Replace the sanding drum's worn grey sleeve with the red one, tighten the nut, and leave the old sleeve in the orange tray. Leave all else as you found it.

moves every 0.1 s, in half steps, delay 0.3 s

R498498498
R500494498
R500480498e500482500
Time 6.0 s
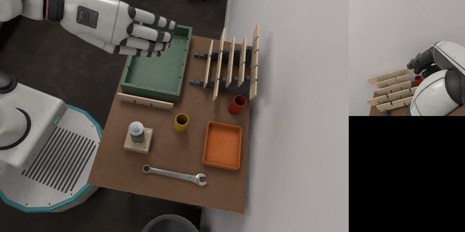C567 R488609363552562559581487443136t521485675i530648677m506649678r482650673l460647646e327584313

R498464500e500464500
R498452500e500456500
R498450498e502458500
R500454498e500460500
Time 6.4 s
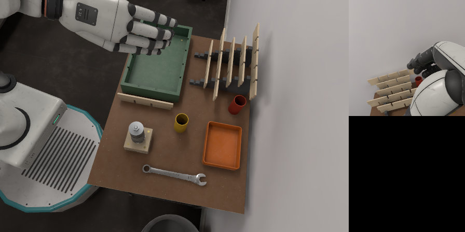C567 R488606363552561560581487443136t521485675i530648677m506649678r482650673l460647646e327583313

R500466498e500460500
R500480500e500466500
hold
R498498498
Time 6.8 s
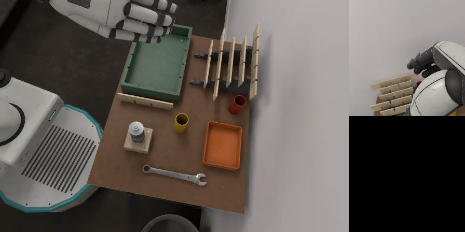C567 R488595363552562559581487443136t521485675i530648677m506649678r482650673l460647646e327574313

hold
hold
hold
Rm500498500
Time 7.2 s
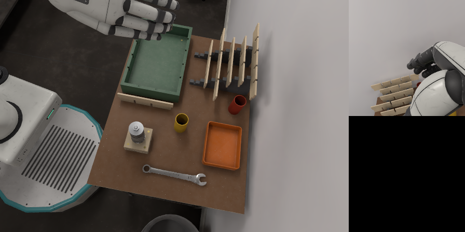C567 R488594363552562559581487443136t521485675i530648677m506649678r482650673l460647646e327569313

Ri497500500m500479499r500489502l500498501
Ri494500500m500442482r500447494l502472509
Ri493500499m502423449r502412457l508428497
Ri494500499m503439433r503425428l510412459
Rm503472448r502463436l506442434
Ri499500500r501493467l502480446
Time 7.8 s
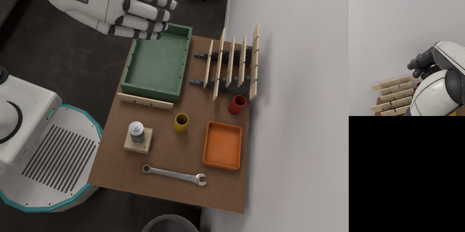C567 R488594363552562559581487443121t521484675i526648677m505607669r482614672l461630653e327569313

Rm500498493r501499493l500500475
Rr501500497l501500497
Rm500500499r501500497l501500497
hold
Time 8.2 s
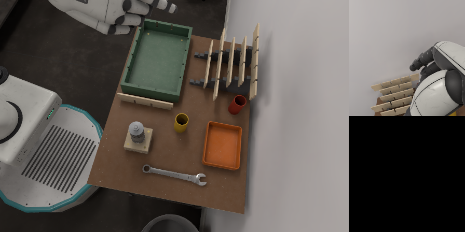C567 R488594363552562559581487443100t521484675i521648676m509562607r485557601l469554593e327569313

Rr500500497l500501496
R499504496500502502500t500504501i500489502r500501496l500501498
R494512485499508508500t500510502i500483502
R490524472496516513500t500511501i500483501
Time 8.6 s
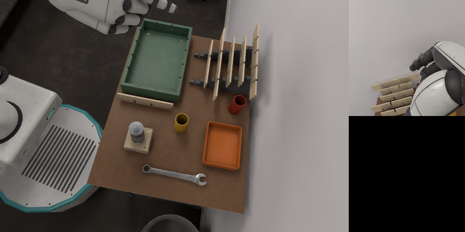C567 R488594363552562559581487443099t521484675i522648676m509562605r486556598l470555587e327569313

R488534460495524519500t500513500i500488500
R486542451494530525500t500510500i500488500
R486546447491532529500t500511500i500487500
R487546445491532529500t500512500i500488500
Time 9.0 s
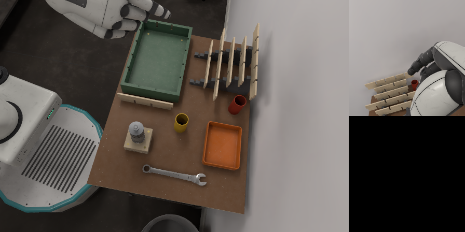C567 R487597360552565555578490438082t522493677i522632678m509562605r486557594l470556585e327569313

R487548445491534529500t500511500i500488492
R487550445491534529500t499511500i500488485
R488548447491532529500t500509499i502488480
R489550445491532531500t500510494i502490486
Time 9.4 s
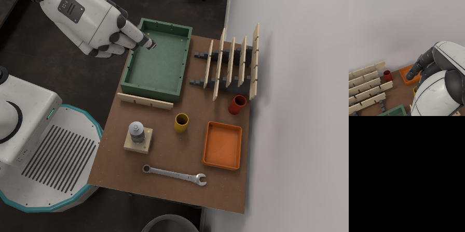C567 R484609346548579538560502420058t522509677i522615678m509562605r486557594l470556585e333568313

R489550445491534531500t501510487i502490493
R489550445491534529500t501509483i501492499
R489550445491532529500t501507484
R489550445491532531500t501510490
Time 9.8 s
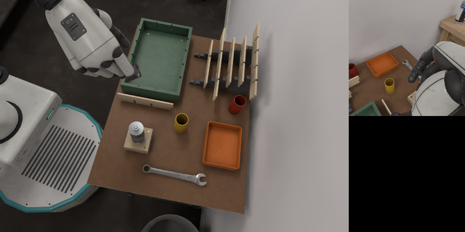C567 R481619335539589524540507409039t522520675i523600658m509562605r486557594l470556585e340566316

R489550443491532531500t501511495
R491552444491532529500t499499502i500498499
R491550446492532527500t500503501i502491496m500500497r500500497l501500498
R491544454492528525500t500497500i500499500m500500501r499500500l501500500
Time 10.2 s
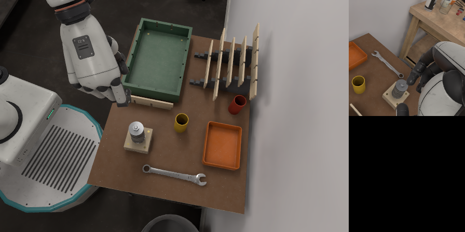C567 R478630323524596511515507401024t523532656i524593657m509562605r486557594l470556585e353564320

R492534464495520519500t502505498m500500501r500500501
R496522477496512513500t501505498i499505502l500500501
R496508487497506506500t501505499
hold
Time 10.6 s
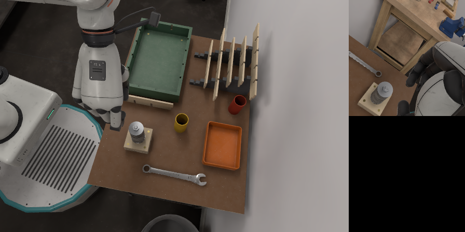C567 R475641311506600502491502400016t523537656i526587655m509562604r486557592l470556583e368565324

hold
hold
hold
hold
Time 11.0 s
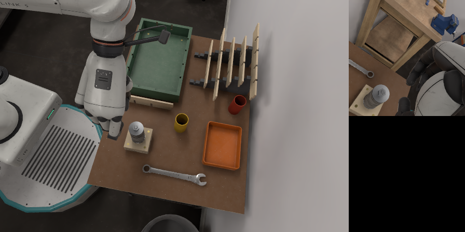C567 R475644308501600500485500401014t524541655i525592657m509562606r486557594l470555584e373566324

R496498499
hold
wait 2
R515498484
R535498469
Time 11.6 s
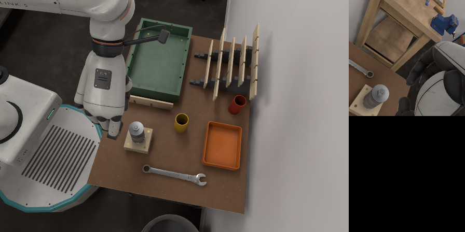C567 R474644308500600500485500401014t524541655i525592657m509562606r486557594l470555584e373566324

R558500455
R572500443
R579500436500500500500
R581502436
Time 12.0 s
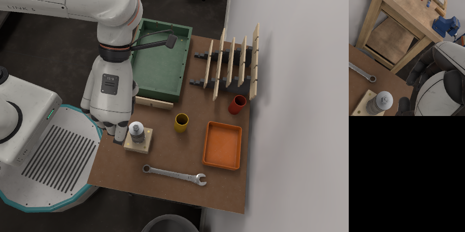C567 R482644302500600500485500401014t524541655i525592657m509562606r486557594l470555584e380567324

R581504436
R582506434
R579514436
R572530443
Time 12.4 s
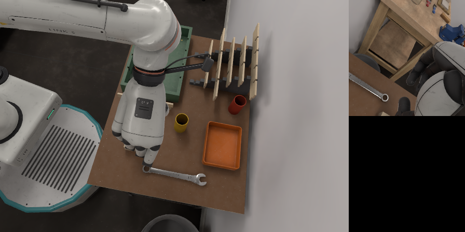C567 R498644290498600500485500401014t524541655i525592657m509562606r486557594l470555584e393572323

R551558460
R526584478
R508598491
R500598498
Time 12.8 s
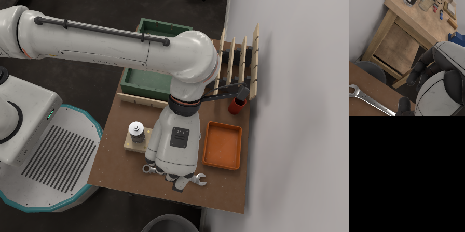C567 R515650278498600500485500401014t524541655i525592657m509562606r486557594l470555584e411583318

R498592500
R498578500
R496556499
R496534501
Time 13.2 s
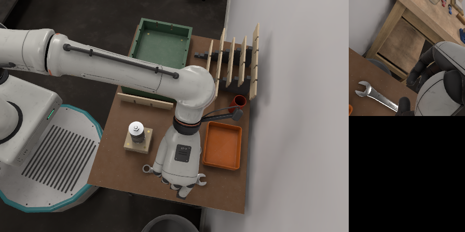C567 R517672276499600500485500401014t524541655i525592657m509562606r486557594l470555584e416587317

R498514502
hold
hold
hold
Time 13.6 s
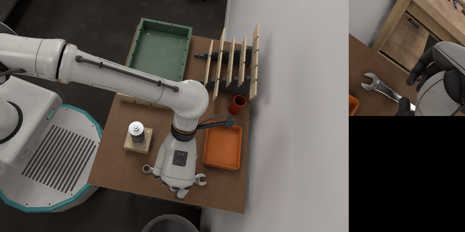C567 R517683276500600500485500401014t524541655i525592657m509562606r486557594l470555584e418589317

hold
R488506496500498500500
R479514492500494500500
R477516492500492498500
R481514495500494498500
R488506496
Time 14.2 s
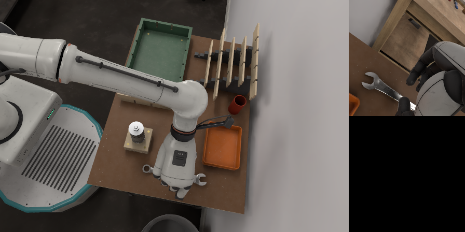C567 R517684276500600500486500401014t524541655i525592657m509562606r486557594l470555584e418589317

hold
R498498500
hold
hold
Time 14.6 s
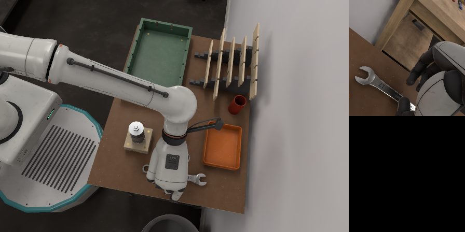C567 R513687275501600500490500401014t524541655i525592657m509562606r486557594l470555584e414586317

R498502502
R500508502500502502500
R500510502
R500510500
R498508500
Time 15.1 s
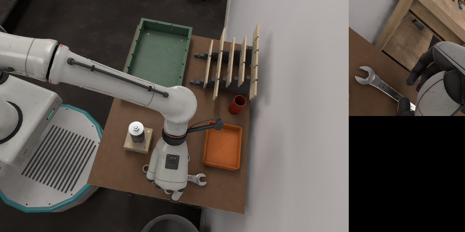C567 R513688275500600500489500401014t524541655i525592657m509562606r486557594l470555584e414586317

R498508500
R498508500
R498508500
R496506499
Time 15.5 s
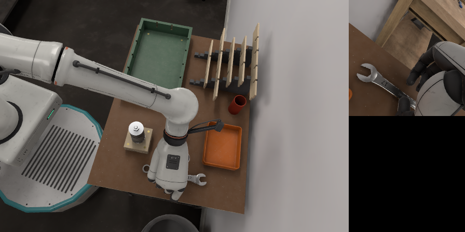C567 R513691275499600500489500401014t524541655i525592657m509562606r486557594l470555584e416588317

R496506499
R498504500
R498498500
hold
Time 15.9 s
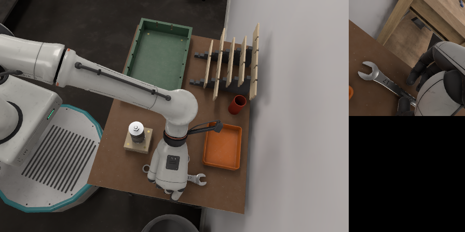C567 R513692275499600500489500401014t524541655i525592657m509562606r486557594l470555584e417588317

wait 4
Rt500499500i500499500
Rt500504500i500495500
hold
Rt500501500i500495500
Rt500498500i501495500
Rt500497500i501495500
Ri501495500
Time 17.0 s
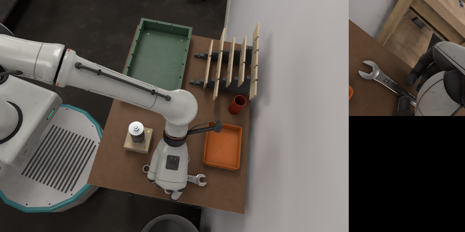C567 R513693275499600500489500401010t524544655i525589657m509562605r486557594l470555584e417588317

Ri500495500
Ri500495500
Ri500495500
Ri501495500
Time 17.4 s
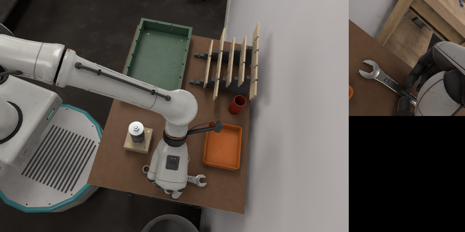C567 R513693275499600500489500401010t524541655i526583657m509562605r486557594l470555584e417588317

Ri501495500
Rt500504500i500499499r500500499
Rt500508499i500497498m500500497r500501496l500500497
Rm500499495r500500496l501500496
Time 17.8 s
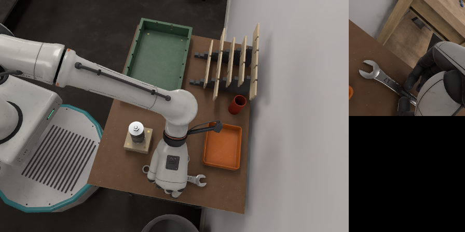C567 R513693275499600500489500401007t524541655i526578657m509562605r486557594l470555584e417588317

R498500498i501496498r500500496l501501496
Rm500500495r500500496l501501496
Rm500500495r500500496
Rr499500496l500501497
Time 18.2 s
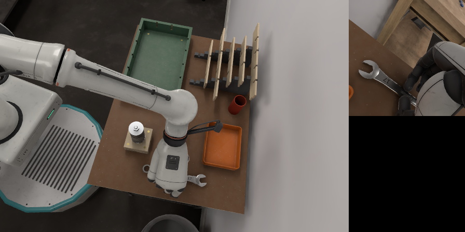C567 R513692275500600500489500401004t524544655i526577656m509562603r486557591l470556582e417588317

Rm500500496r499501496l500501497
Rm500500496l500501497
hold
R498496500m500501497r500502498l500501498
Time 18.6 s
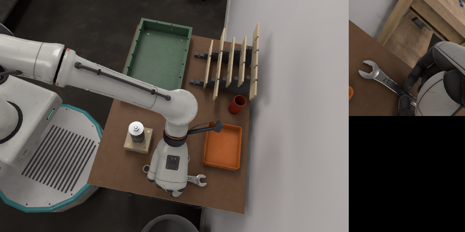C567 R513692275500600500489500401003t524545655i527577656m509561596r486557586l470557577e417588317

R498486500
R498468500
R498446500
R498422498500502498500
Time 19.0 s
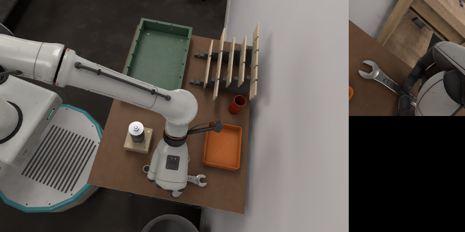C567 R513692275499600500489500401003t524545655i527577657m509562592r486559583l469558574e416588317

R498406498
R492396501
R483398505502502500500
R460418512502504500500
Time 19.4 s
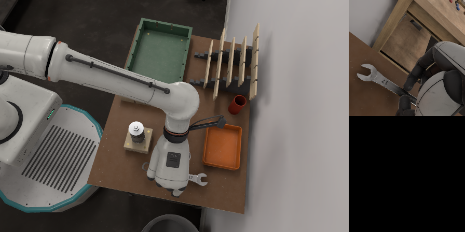C567 R513679275500600500488500401003t524545655i527577657m509562591r486560582l469559574e412584317

R428448521500506500500
R406472527500508502500
R398484528500510502500
R396492527500510502500
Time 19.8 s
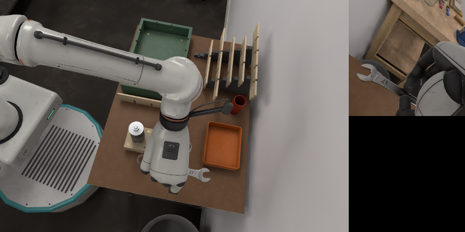C567 R509661276501600501486501401003t524545655i527577657m509562591r486560582l469559574e406579318

R396498529502510502500
R398502530502510502500
R396506527499510504500
R398512528499510504500
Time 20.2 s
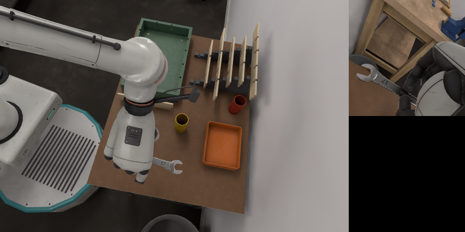C567 R488657282502600500480500402003t524545655i527577657m509562591r486560582l469559574e387570320

R402520528501510504500
R423546522501508504500
R454578511502506502500
R479598503
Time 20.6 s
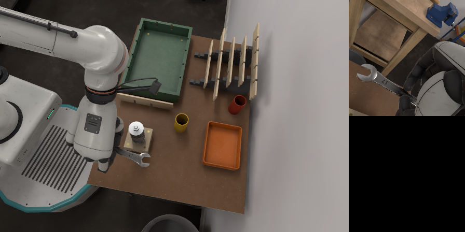C567 R466658289502600500473500404003t524545655i527577657m509562591r486560582l469559574e369565321

R494602501t501505497i500497499m500501500r500501499
R498588500500502502500
R498570500
R498550500
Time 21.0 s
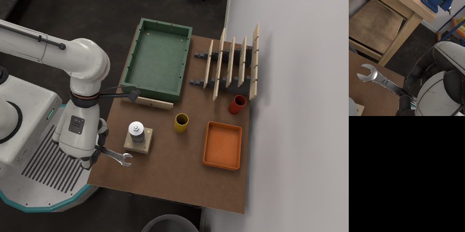C567 R455674292501600500469500405003t524545655i527577657m509562591r486560582l469559574e366565322

R498530500
R498516500
hold
hold
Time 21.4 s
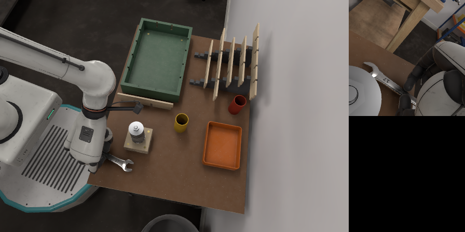C567 R455690292500600500468500405003t525546654i526578658m509563591r486560581l469559574e376566322

R498498500
hold
hold
hold
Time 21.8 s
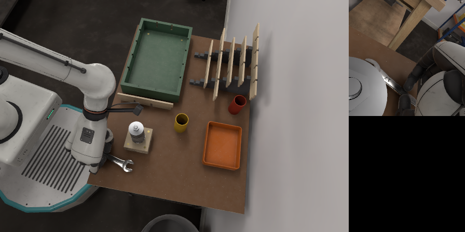C567 R455692292500600500468500405003t525546654i526578657m509563591r486560581l469559574e377566322

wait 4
Rt499503499
Rt499501499i500498499
Rt500499500i500501500
hold
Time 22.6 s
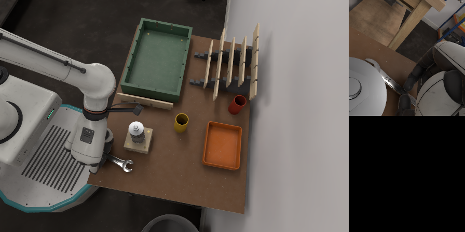C567 R454692292500600500468500405003t525546654i526578657m509563591r486560581l469559574e376566322

Rt500498500i500502500
Rt500497500i499503500
Rt500496500i499505500m500500501r500500501l500500501
Rt499492500i498513499m500499507r500500504l501497504
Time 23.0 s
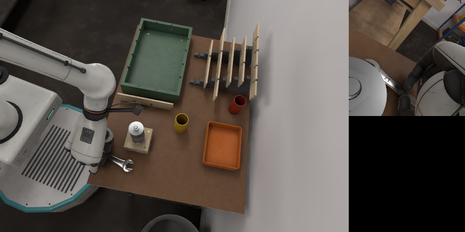C567 R454692292500600500468500405005t525545654i526578657m509563591r486560581l469559574e377566322

Rt500496500m500500506r500500505l501497505
Rt500499500m500501506r499500505l500499503
Rt500504500i500501500m500499507r500497507l500500502
R498488500m500499507r500497505l500500502
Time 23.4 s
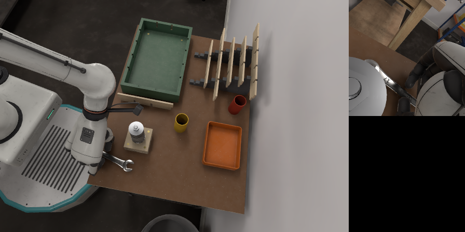C567 R454692292500600500468500405015t524539654i525588657m509562595r486560584l469557576e377566322

R498472498m499500503r500498505
R496448497504500499500m499500502l501500502
R490432498513500496500m500500502r500500502l501500502
R478440496528500490500l501500502
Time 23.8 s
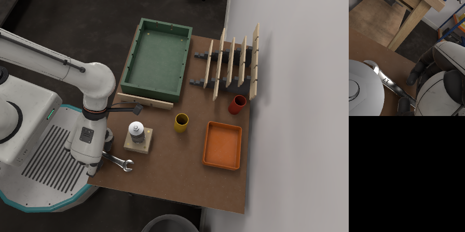C567 R454689292500600500468500405014t524541654i525592656m509562604r486557592l469556580e375566322

R466464494545500485500m500500501l500500503
R461482494554500482500
R463488494556500481500
R463490494554500480500
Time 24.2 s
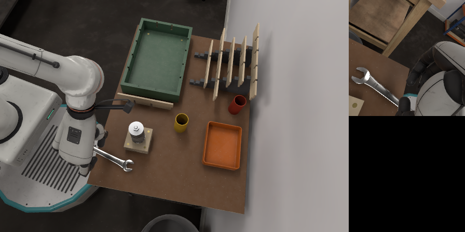C567 R452678292505599515469516406014t524542654i525591656m509562605r486557594l470556582e363564321

R463490494554500480500
R464492496554500482500
R466498496554500482500
R474518496556500481500
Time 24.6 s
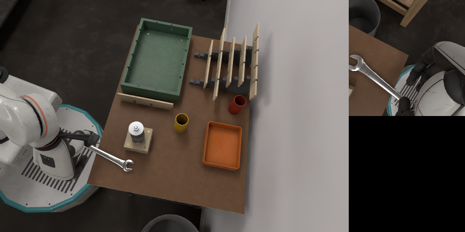C567 R444675293518582555474558423014t524542654i525591656m509562605r486557594l469556584e349564324

R485540495556500481500
R497560493547500483500
R505572493539500486500
R507568495530500489500
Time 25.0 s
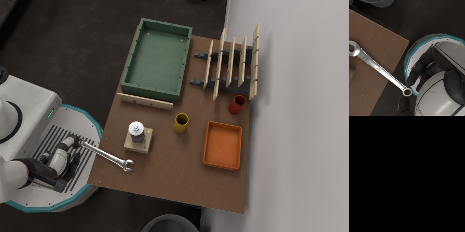C567 R438675294528548583484587454014t524542654i525591656m509562605r486557594l469556584e355564323

R506556499521500493500
R504534501511502496500
hold
R498502502
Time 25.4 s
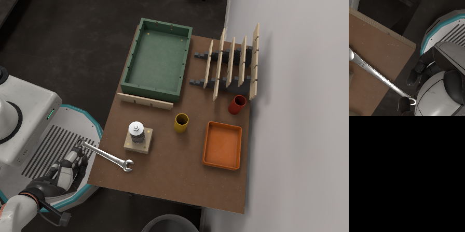C567 R439688293531519593494598482014t524542654i525591656m509562605r486557594l469556584e372568300

R498498502498500502500
hold
hold
hold
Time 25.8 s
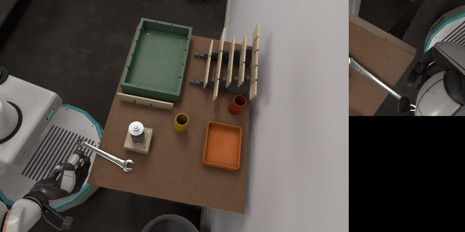C567 R440691293532516594495599485014t524542654i525591656m509562605r486557594l469556584e376571295

hold
R502500502
hold
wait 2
R505502517500508500500
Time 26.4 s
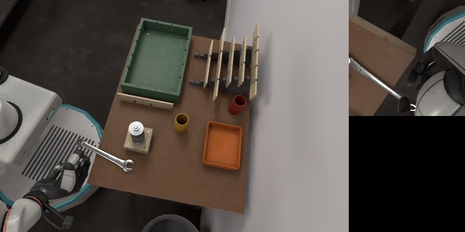C567 R440691293531516594495599485014t524542654i525591656m509562605r486557594l469556584e376570295

R511504534500514500500
R514504541500510500500
R513504534
R509504522
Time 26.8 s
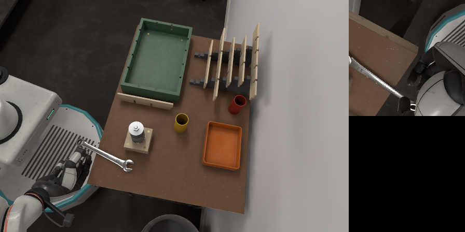C567 R441692296535516592494599485014t524542654i525591656m509562605r486557594l469556584e375570296

hold
hold
Rt500502500i500497500
Rt500505500i500495500
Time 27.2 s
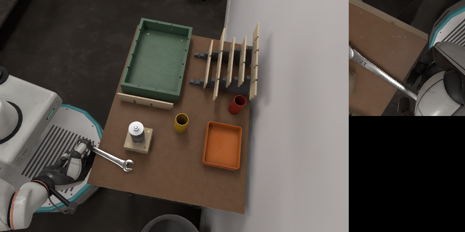C567 R444693302537516591494599486014t524542654i525591656m509562605r486557594l469556584e375569299

hold
Ri501495500
Rt500502500i501495500
Ri501495500
Rt500502501i500495500
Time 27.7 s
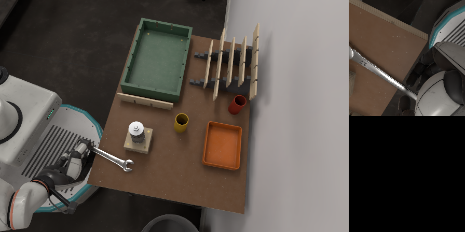C567 R444693302538516591494599485008t524545654i525588657m509562605r486557594l469556584e375569299

Rt500503501i500495500
Rt500504500i500495500
Rt500505500i501494500
Rt500504499i501494499
